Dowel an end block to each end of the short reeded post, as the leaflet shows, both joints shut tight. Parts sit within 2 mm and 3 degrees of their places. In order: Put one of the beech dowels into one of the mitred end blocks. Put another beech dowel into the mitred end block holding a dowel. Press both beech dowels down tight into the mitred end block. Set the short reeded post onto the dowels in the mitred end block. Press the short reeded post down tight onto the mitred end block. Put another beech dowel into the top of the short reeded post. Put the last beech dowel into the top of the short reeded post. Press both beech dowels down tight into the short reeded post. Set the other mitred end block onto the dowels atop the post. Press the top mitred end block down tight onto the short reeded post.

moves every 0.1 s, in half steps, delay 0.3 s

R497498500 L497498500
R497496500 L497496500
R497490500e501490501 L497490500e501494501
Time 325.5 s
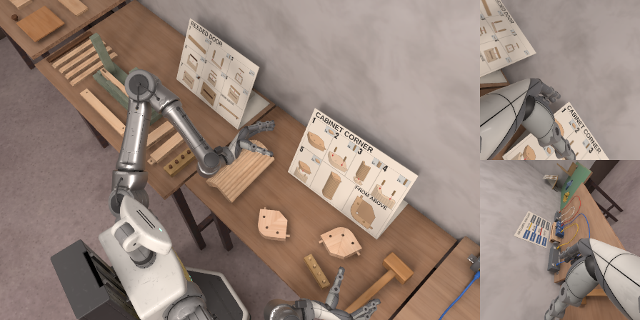C559 R550821335568501573568534436104t509490633i525612635m507613635r489613631e493841237 L494826465600502493493495400104t509510633i525388635m506387635r489387631e392780492

R497482500e501482501 L497484500e501486501
R497474500e500474500 L496476501e503478500
R497468500e500468500 L496468501e503470500
R497458500e501460501 L497460500e503462500
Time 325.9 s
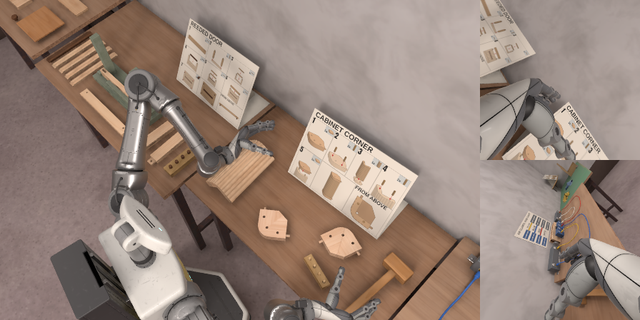C559 R550820335568501573568535436104t509490633i525612635m507613635r489613631e493841237 L494824465600502493493495400104t509510633i525388635m506387635r489387631e392780492

R496452501e501454501 L497454500e500458500
R496448501e501450501 L499448501e497456500
R497444500e501446501 L499444501e494452500
R497450500e500452500 L496450501e497456500
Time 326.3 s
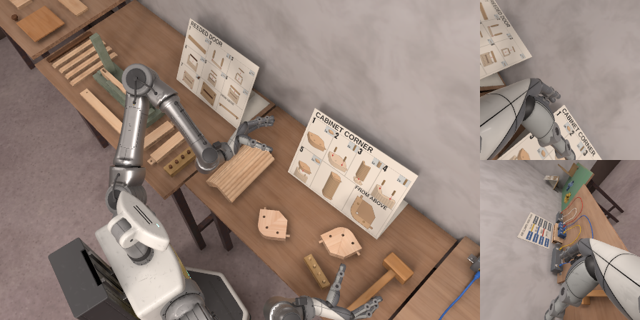C559 R550813335568501573568535436104t509490633i525612635m507613635r489613631e493834237 L494818465600502493493495400104t509510633i525388635m506387635r489387631e392773492

R497452500e500454500 L496454501e500458500
R497454500e500456500 L497456500e501458501
R497454500e500454500 L497454500e503458500
R496454499e500454500 L497454500e503458500
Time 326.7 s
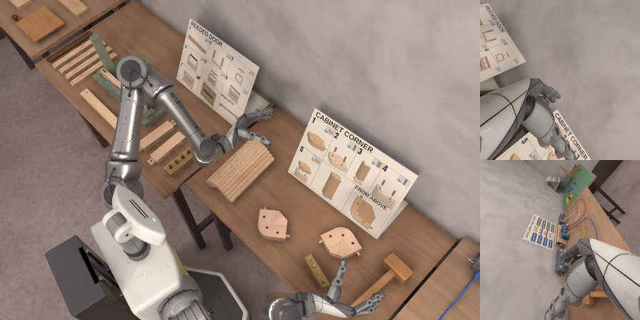C559 R550802335568501573568534436104t509490633i525612635m507613635r489613631e494824237 L494807465600502493493495400104t509510633i525388635m506387635r489387631e391764492

R496456499e500456500 L497456500e503458500
R497454500e501456501 L497456500e503458500
R497456500e501454501 L496456501e503458500
R496454501e501452501 L496454501e501456501
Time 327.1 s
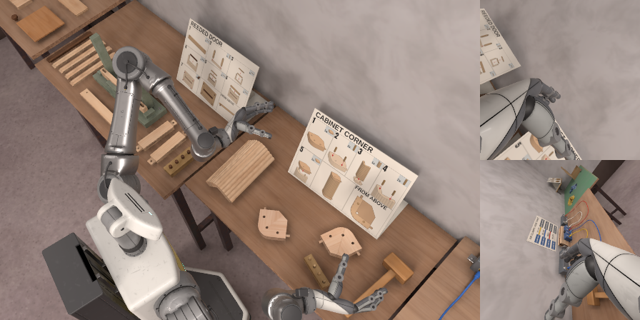C559 R550793335568501573568534436104t509490633i525612635m507613635r489613631e493815237 L494798465600502493493495400104t509510633i525388635m506387635r489387631e391755492

R496452501e501452501 L496452501e501456501
R497448500e501450501 L497450500e503454500
R497448500e500450500 L497450500e501454499
R497452500e500452500 L497454500e501456499
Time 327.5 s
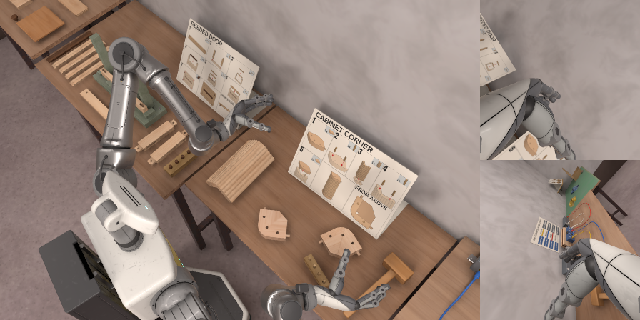C559 R550784335568501573568535436104t509490633i525612635m507613635r489613631e493806237 L494788465600502493493495400104t509510633i525388635m506387635r489387631e391745492

R497456500e501456501 L497458500e501460501
R497458500e500458500 L497458500e503460500
R496458501e500458500 L496458501e503460500
R494454500e501454501 L496454501e501458501
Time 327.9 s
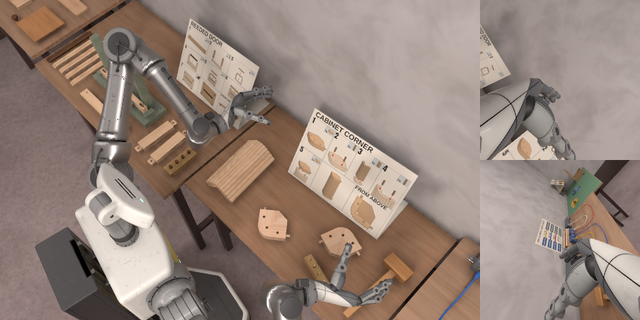C559 R550774335568501573568535436104t509490633i525612635m507613635r489613631e494796237 L494779465600502493493495400104t509510633i525388635m506387635r489387631e391736492

R494452500e501452501 L496454501e501456501
R497452500e500452500 L497454500e503456500
R497456500e500454500 L497456500e504458501
R497454500e500454500 L497454500e503458500
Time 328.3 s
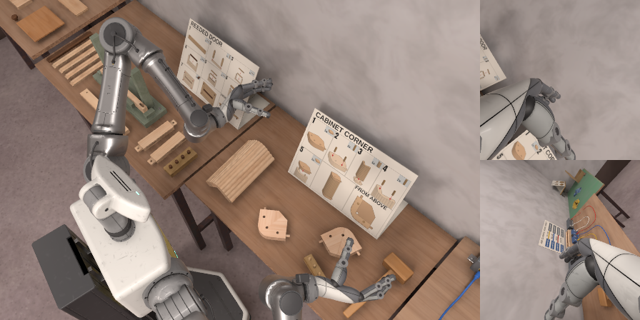C559 R550765335568501573568535436104t509490633i525612635m507613635r489613631e494787237 L494770465600502493493495400104t509510633i525388635m506387635r489387631e391727492

R497454500e501454501 L497456500e503458500
R496456501e501456501 L496458501e503460500
R494454500e501454501 L496454501e500458500
R496454499e500454500 L496454501e500458500
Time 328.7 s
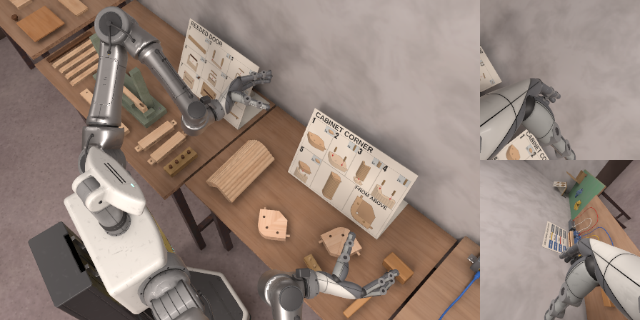C559 R550756335568501573568535436104t509490633i525612635m507613635r489613631e493778237 L494761465600502493493495400104t509510633i525388635m506387635r489387631e391718492

R497456500e500456500 L497456500e503460500
R497456500e501456501 L497458500e503460500
R496456501e501456501 L497458500e503460500
R496460501e500458500 L496460501e504462501
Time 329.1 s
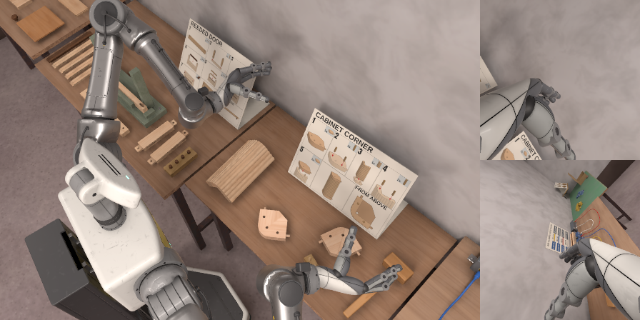C559 R550748335568501573568535436104t509490633i525612635m507613635r489613631e493769237 L494752466600502493493495400104t509510633i525388635m506387635r489387631e391709492

R496464501e500462500 L494466500e508462503
R496472499e499468499 L494472500e510468501
R496480499 L497480500e507480501
R497488500 L497488500e503492500
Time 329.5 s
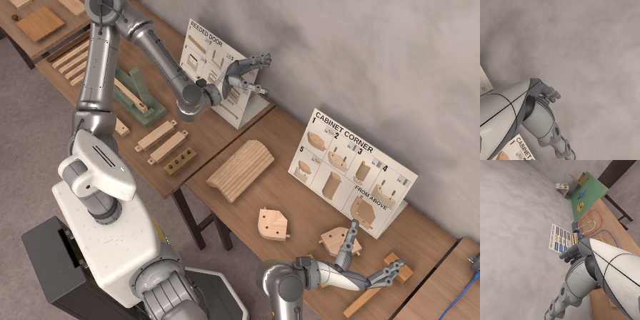C559 R550739335568501573568535436104t509490633i525612635m507613635r489613631e494761237 L494744465600502493493495400104t509510633i525388635m506387635r489387631e391700492

hold
hold
hold
hold
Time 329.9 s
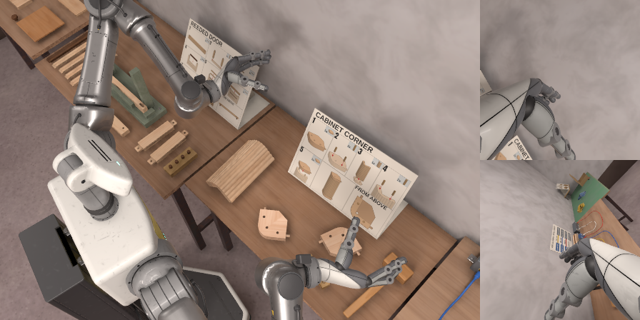C559 R550736335568501573568535436104t509490633i525612635m507613635r489613631e493756237 L494741465600502493493495400104t509510633i525388635m506387635r489387631e393695492

Ri499500500m500493500r500499500
Ri496500500m499472494r499479500
Ri493500500m499446474r499445485
Ri493500499m500444451r500436458
Rm501465457r501455444
Rm501489476r502483456
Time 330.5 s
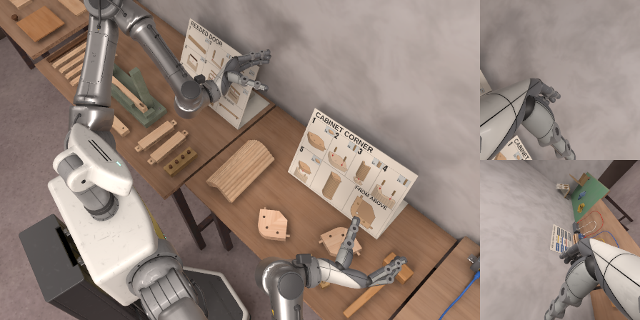C559 R550736335568501573568535436101t509490633i524612635m506603635r488608632e493756237 L494741465600502493493495400104t509510633i525388635m506387635r489387631e392695492

Rm501497492r501498480
Rm500499494r501500494
Rr500500498
R496500504501498501500
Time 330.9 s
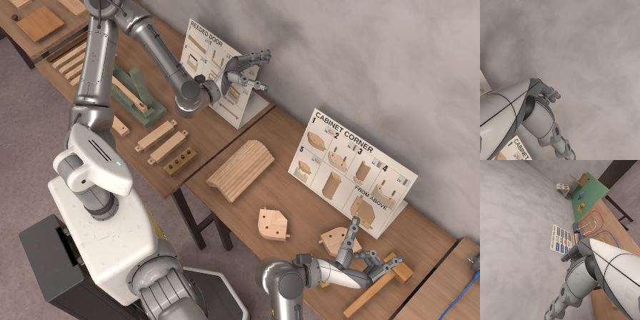C559 R550736335568501573568535436072t509490633i517608636m506548586r489543578e493756237 L494741465600502493493495400104t509510633i525388635m506387635r489387631e392695492

R492510514506494506500
R486522528510486513500e504510501
R479536544516478518500e503514503
R470546558523472525500e506522506
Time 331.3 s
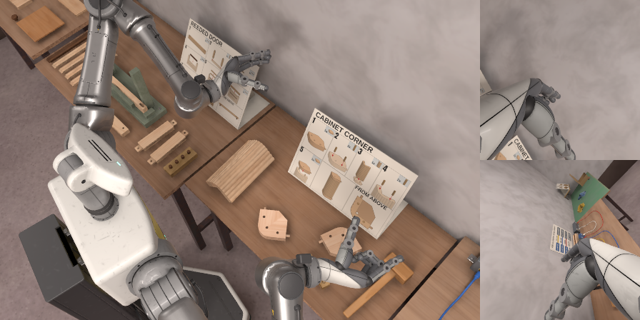C559 R550736335568501573568535436071t509490633i517608636m507547581r489543572e493756237 L494741465600502493493495400104t509510633i525388635m506387635r489387631e392695492

R458554574531464537500e507528507
R444556582538460547500e509532511
R431552589547458555500e510538510
R418542591557456565500e507544513
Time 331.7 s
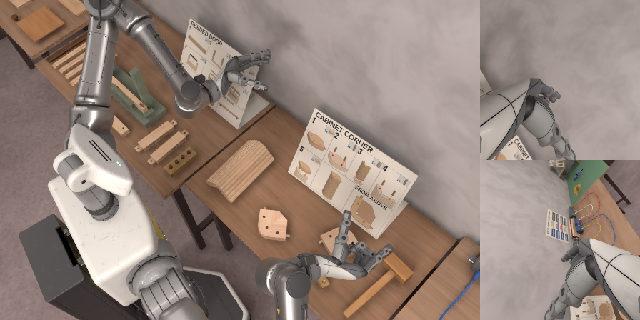C559 R546744344557500582571550450071t509490633i517608636m506547581r489543572e494759238 L494741465600502493493495400104t509510633i525388635m506387635r489387631e392695492

R408528589565456576500e506550514
R407508582571458588500e507552518
R414486572575462597500e509554523
R431466561578468609500e511556525
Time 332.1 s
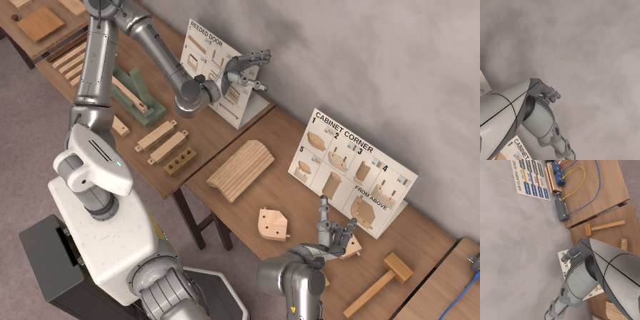C559 R533754363535488593553584491071t509490633i517608636m506547581r489543572e496767240 L494741465600502493493495400104t509510633i525388635m506387635r489387631e392695492

R455454548581474620500e510560530
R489452534579480627500e509564534
R524462524577488636500e510570541
R561488518571496641500e510578547
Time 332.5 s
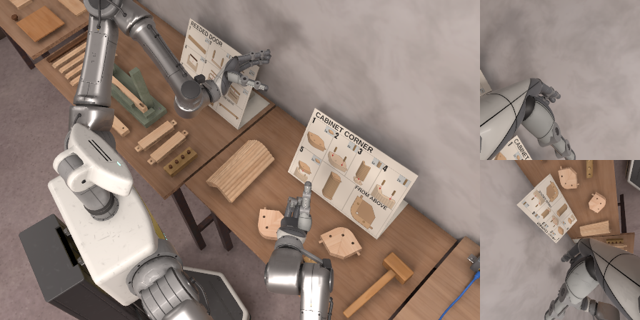C559 R516751378531459586486587547071t509490633i517608636m506547581r489543572e498776245 L494741465600502493493495400104t509510633i525388635m506387635r489387631e392695492

R586522518565504644500e509582551
R602564520557514644500e507578555
R603612521545522641500e506566551
R591654520533528637500e504556549
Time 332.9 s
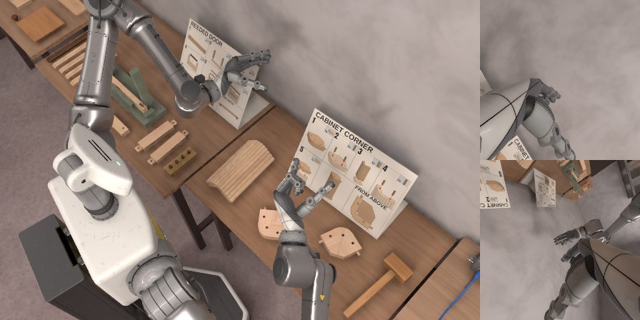C559 R522745383566464566431507572071t509490633i517608636m506547581r489543572e501786250 L494741465600502493493495400104t509510633i525388635m506387635r489387631e392695492

R566686518523534630500e504548547
R538706515510538623500e507542547
R507714510499540612500e507534547
R479712501489540602500e507530544
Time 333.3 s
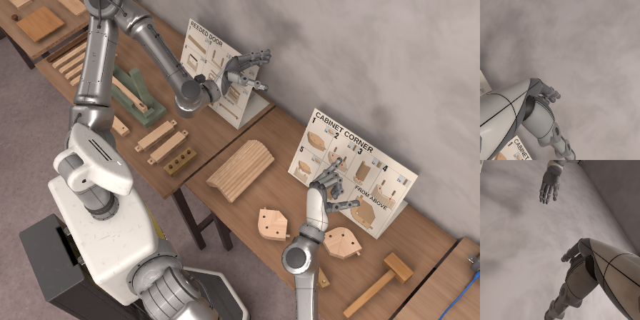C559 R544768386582523552477429567071t509490633i517608636m506547581r489543572e502799260 L494741466600502493493495400104t509510633i525388635m506387635r489387631e392695492

R453696493482538586500e507526541
R438674483476534575500e507522538
R432648477472530562500e509518537
R432620475472526551500e509514534
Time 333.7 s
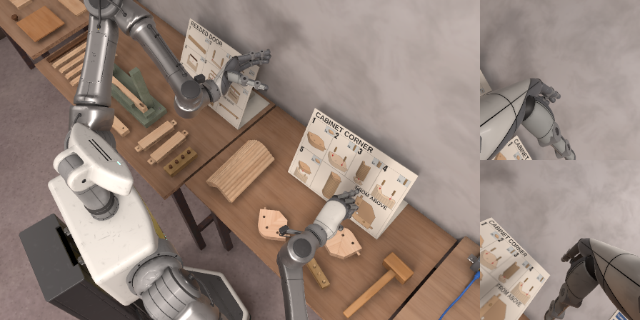C559 R547813388552578535552439560071t509490633i517608636m506547581r489543572e502807269 L494740466600502493493495400104t509510633i525388635m506387635r489387631e392695492

R438592475475520540500e507510530
R448568479479514530500e506508523
R462546482483510520500e504506518
R477524489489506511500e504504513
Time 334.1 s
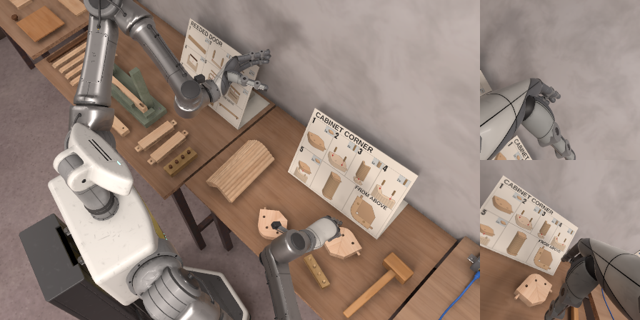C559 R532846383516598513583480551071t509490633i517608636m506547581r489543572e503811275 L494741466600502493493495400104t509510633i525388635m506387635r489387631e392695492

R490508496e506500508
hold
hold
hold
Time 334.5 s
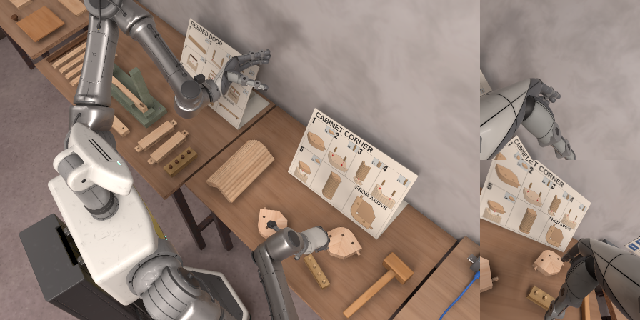C559 R523857379500600501589499546071t509490633i517608636m506547581r489543572e503813278 L494741466600502493493495400104t509510633i525388635m506387635r489387631e392695492

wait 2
R499496499
hold
R496496499
hold
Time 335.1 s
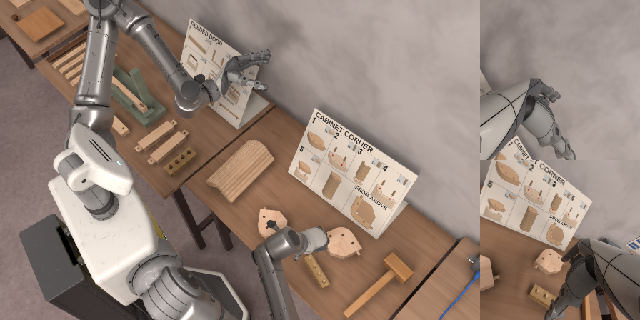C559 R523857379500600500589500545071t509490633i517608636m506547581r489543572e503813278 L494741466600502493493495400104t509510633i525388635m506387635r489387631e392695492

R497498500
hold
L497504500497500500500
L497514503493498504500
L496530507486498509500
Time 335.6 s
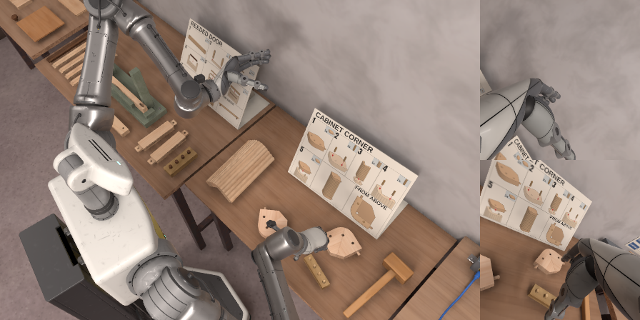C559 R523857379500600500589500545071t509490633i517608636m506547581r489543572e503813278 L494741466600502493493495400104t509510633i525388635m506387635r489387631e392695492

L494546508477496511500
L490564510467494516500e501534521
L486578509459492518500e499542524
L480590506451490521500e496548527
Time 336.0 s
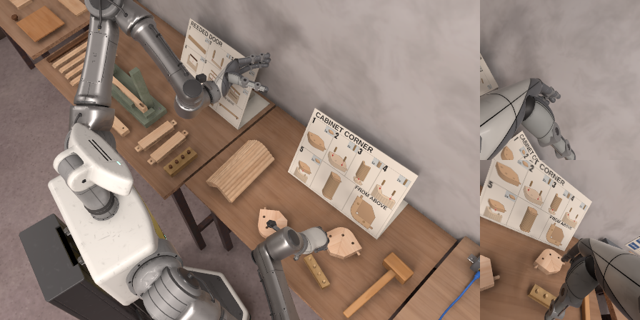C559 R523857379500600500589500545071t509490633i517608636m506547581r489543572e503813278 L494745467600505494494487401104t509510633i525388635m506387635r489387631e392696493

L475602500441488523500e492554528
L469606492431484524500e487560530
L463610480424480526500e483566531
L459604468417476524500e477570531
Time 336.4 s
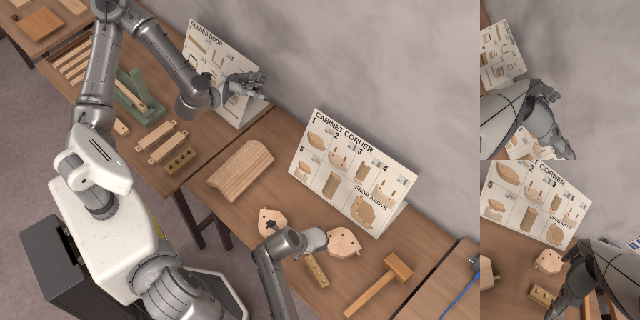C559 R523857379500600500589500545071t509490633i517608636m506547581r489543572e503813278 L491763468599517497505457410104t509510633i525388635m506387635r489387631e392704498

L456596456408472524500e470574530
L456582448401466523500e463578528
L460562443395460520500e455580526
L470540445393452517500e451580521
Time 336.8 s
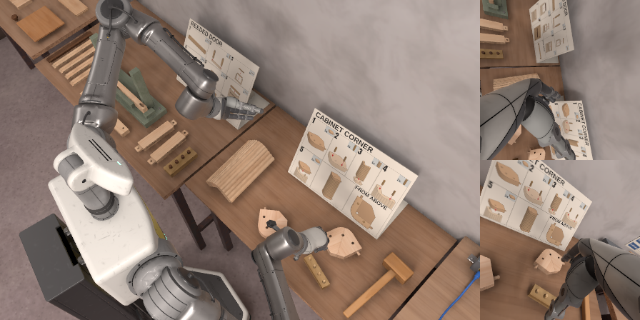C559 R523857379500600500589500545071t509490633i517608636m506547581r489543572e503813278 L483786464594533499528418449104t509510633i525388635m506387635r489387631e389717504

L482516456391444516500e443580517
L499490462385440513500e439578513
L524448448380440504500e452574509
L548402438374440496500e469574506
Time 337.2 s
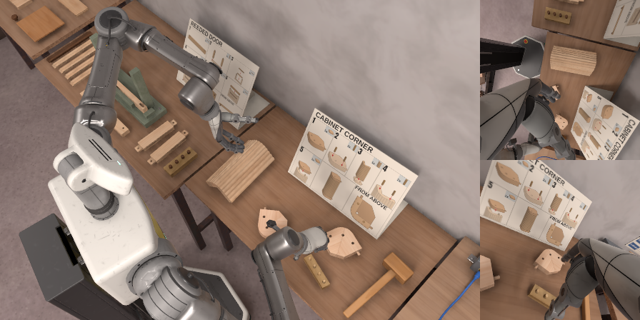C559 R523857379500600500589500545071t509490633i517608636m506547581r489543572e503813278 L476798453589546499544415528104t509510633i525388635m506387635r489387631e381733509

L561372453373438492500e479580501
L565366494371436496500e482582499
L562376542371432502500
L554398588374430507500
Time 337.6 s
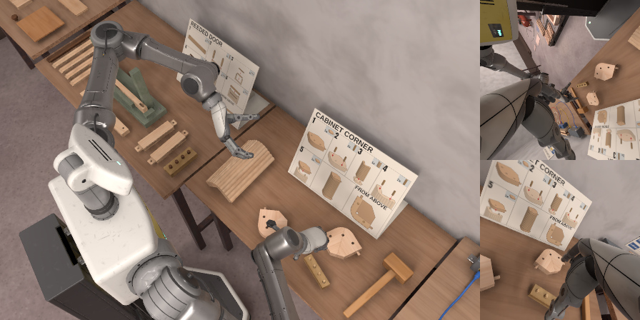C559 R523857379500600500589500545071t509490633i517608636m506547581r489543572e504813278 L482785443587549497518475595104t509510633i525388635m506387635r489387631e373747511

L544424620378430509500
L531458644383432513500
L517492656387434517500e466582483
L502522657393436520500e466578480
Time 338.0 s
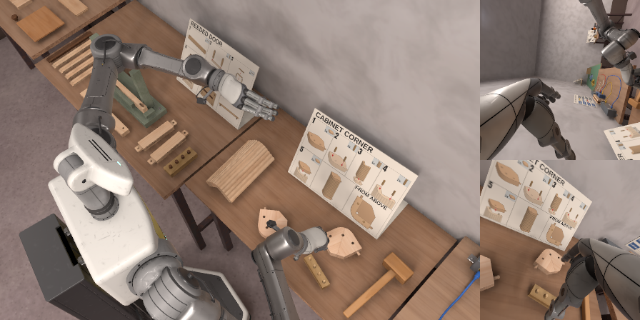C559 R523857379500600500589500545071t509490633i517608636m506547581r489543572e504813278 L494762454586551495469558575104t509510633i525388635m506387635r489387631e367760510

L486554647400438524500e467572479
L473572632408444524500e470562479
L463586613415448526500e470556479
L456590592424454526500e473548479
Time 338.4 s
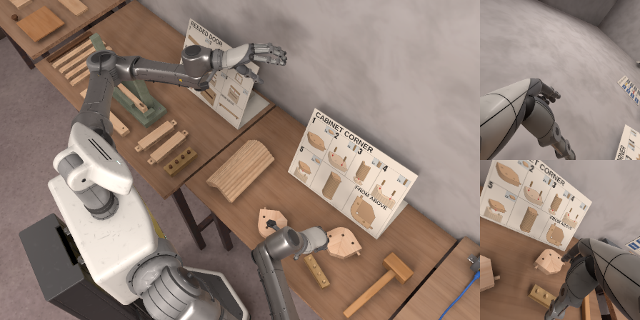C559 R523857379500600500589500545071t509490633i517608636m506547581r489543572e503813278 L497762485580559489441580494104t509510633i525388635m506387635r489387631e360773508

L452590571432460526500e475540480
L451584552441464523500e477532483
L453576538451470521500e480526486
L458564526459476518500e484520487
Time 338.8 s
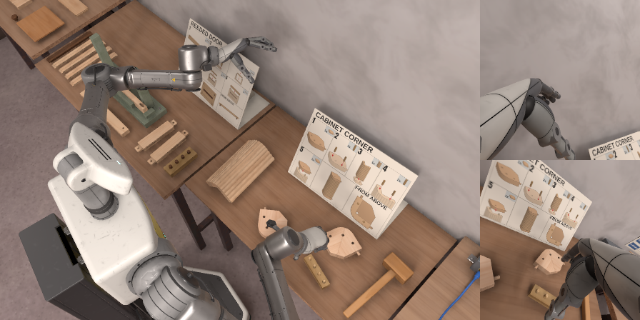C559 R523857379500600500589500545071t509490633i517608636m506547581r489543572e503813278 L489780508574563477441545433104t509510633i525388635m506387635r489387631e352783503

L466548514467482516500e490516490
L475534509477488511500e494512494
L483520503487492507500
L492508500
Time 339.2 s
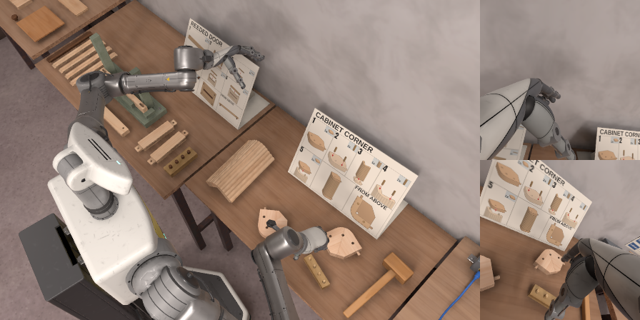C559 R523857379500600500589500545071t509490633i517608636m506547581r489543572e503813278 L480796515570564469452510413104t509510633i525388635m506387635r489387631e346789500

hold
hold
hold
hold
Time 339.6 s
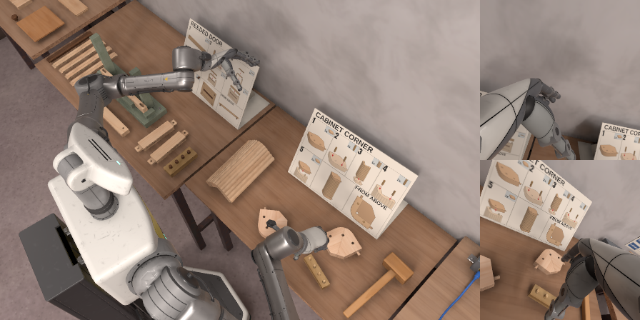C559 R523857379500600500589500545071t509490633i517608636m506547581r489543572e504813278 L477800517569564467456500410104t509510633i525388635m506387635r489387631e345791499

hold
L499496496
L497494494
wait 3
R500506497t501504501i500501500 L518534470499500501500
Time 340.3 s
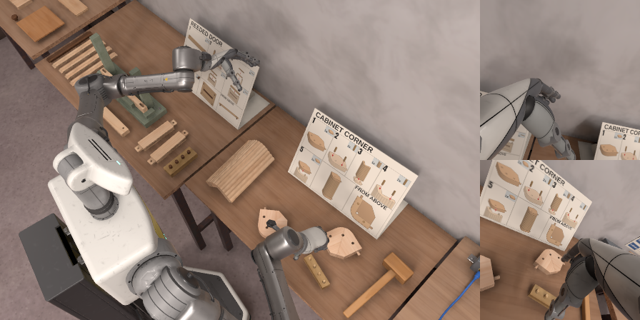C559 R523857379500600500589500545071t509490633i517608636m506547581r489543572e504813278 L477800516569564467456500410104t509510633i525388635m506387635r489387631e345790499

R500514497t501508501i499497500 L537570443
R500520497t502510501i500494500 L545588429
R500518497t502511500i500491500 L545586429
R497518497t502509500i500490500 L544586428
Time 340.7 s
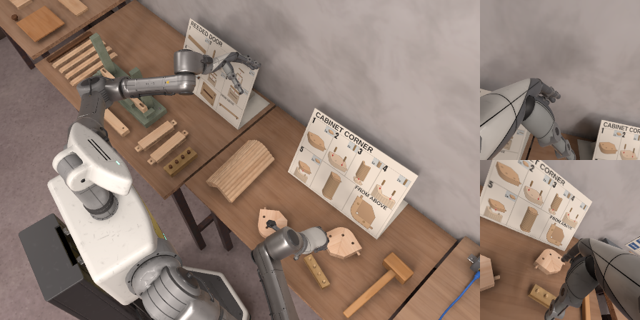C559 R523858379500600500589500545069t509492634i517608636m506547581r489543572e503813278 L479804513569564466456499410104t509510633i525388635m506387635r489387631e346793498

R497518497t502509500i500490500 L539582432
R499518499t502509500i500490500 L524552456
R499520499t502510500i500491500 L508518483
R499522499t502510500i500491500
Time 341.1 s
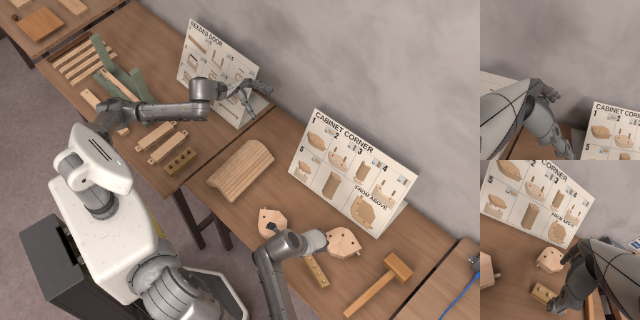C559 R523862379500600500589500546050t511505634i516596636m506547581r489543572e502814278 L489823498569565466456499410104t509510633i525388635m506387635r489387631e355812489

R497526500t502509500i500490500
R497530500t501508500i500489499
R499534499t501507500i500489499
R500536497t501507500i500494500e492508503
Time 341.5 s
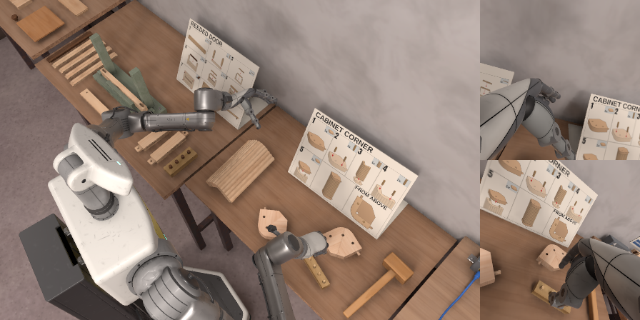C559 R523867379500600500589500545033t513517634i516585636m506547581r489543572e500816278 L491827495569564466456500410104t509510633i525388635m506387635r489387631e359818484

R500532497t502509500i500496500e494506503
R499520499t501503500i500496500e497504503
Rt501504500i500496500
Rt500503499i500496499
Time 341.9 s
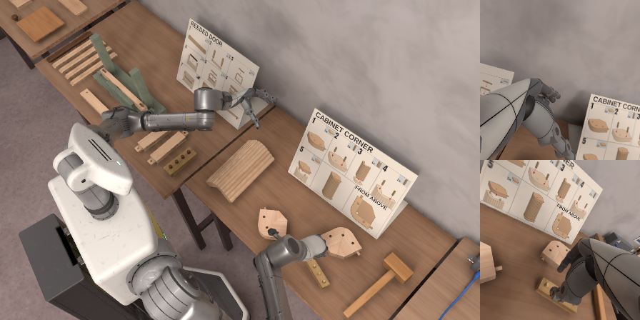C559 R523874379500600500589500545019t514525634i517574636m507546580r489543572e498819278 L491827495569564466456500410104t509510633i525388635m506387635r489387631e359818485

Rt501516496i502485496m500500498r500501498
Rt500501500i499499500m500501500r500501500
Rt500506498i501493498m500501499r500500499
Rt499493502i499507502m500500501r500500501
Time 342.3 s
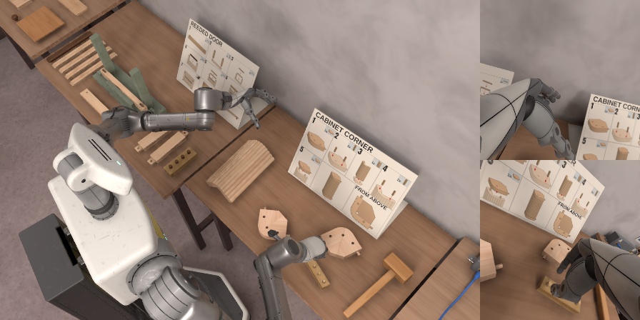C559 R523876379500600500589500545011t515531634i517569635m507546580r489543572e497819278 L491827495569564466456499410104t509510633i525388635m506387635r489387631e359818485

Ri499505501
Rt499495502m500500501 L497498500
hold
hold
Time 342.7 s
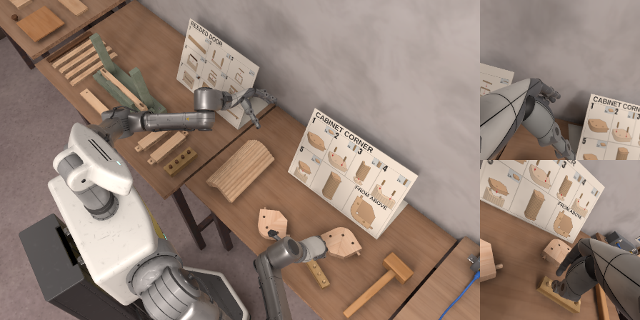C559 R523876379500600500589500545005t516535633i517565634m507547580r489544571e497819278 L491827495569564466456499410104t509510633i525388635m506387635r489387631e359818485

hold
R499514499
R497528500
R496534499
R496528499
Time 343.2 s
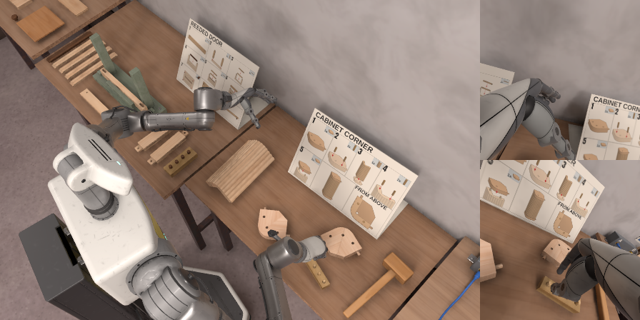C559 R523876379500600500589500545011t515531635i516569635m507547581r489544571e497819278 L491827495569564466456500410104t509510633i525388635m506387635r489387631e358818485

R497522497501502499500
R499516499
hold
R499502499
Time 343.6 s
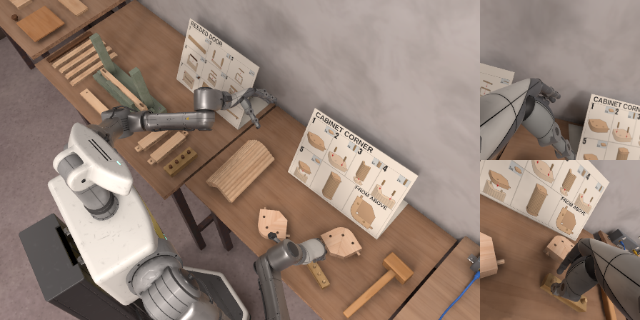C559 R523882379500600500589500545011t515531635i516569635m507547581r489544571e495821279 L491827495569564466456499410104t509510633i525388635m506387635r489387631e358818485

hold
hold
Rt501503500i500499500
Rt501506500i500496500
Rt501506500
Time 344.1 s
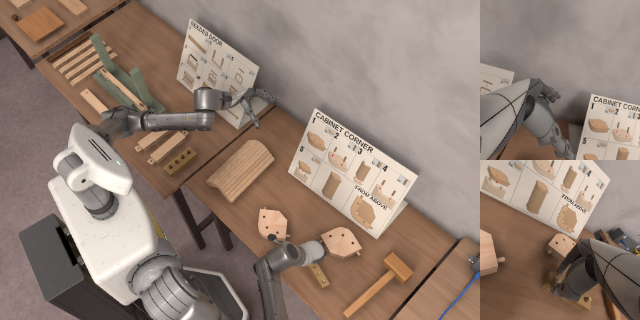C559 R523884379500600500589500545011t515531635i516569635m507547581r489544571e494823279 L491827495569564466456499410104t509510633i525388635m506387635r489387631e358818485

Rt501505500i500496500
Rt501505500i501495500
Rt501505500
Rt501505500i501495500
Rt500503499i500498499m500500499
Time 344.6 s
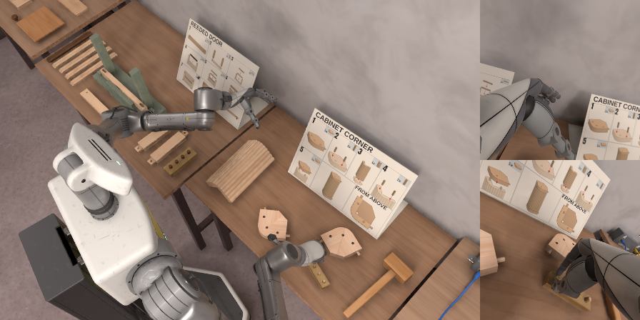C559 R523884379500600500589500545003t516537635i517565635m507547581r489544571e494823279 L491827495569564466456499410104t509510633i525388635m506387635r489387631e358818485

Rt500504498i500496498m500500497r500500498
Rm500500496r500500497
Rt501506499i501494499r500500497
Rm500500497r500500497
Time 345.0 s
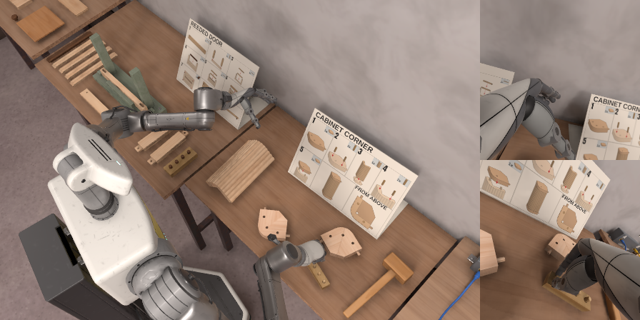C559 R523884379500600500589499545000t517540635i517563636m507547580r489544571e494823279 L491827495569564466456500410104t509510633i525388635m506387635r489387631e358818485

L499498499
hold
R499498499t501506498m500500498r500501498
R499490499
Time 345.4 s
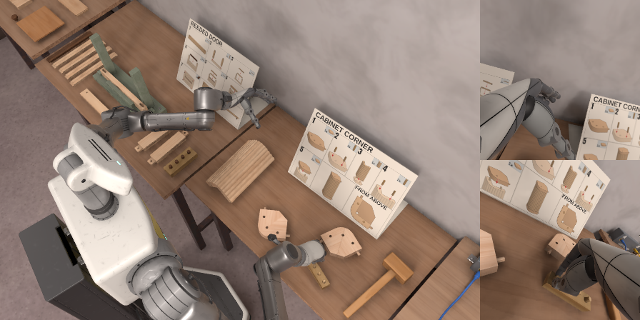C559 R523884379500600500589500545000t517540635i517562636m507547576r489544568e494823279 L491827495569564466456499410104t509510633i525388635m506387635r489387631e358818485

R499482499
R500472500
R500464500e517484500
R499454499e523480500
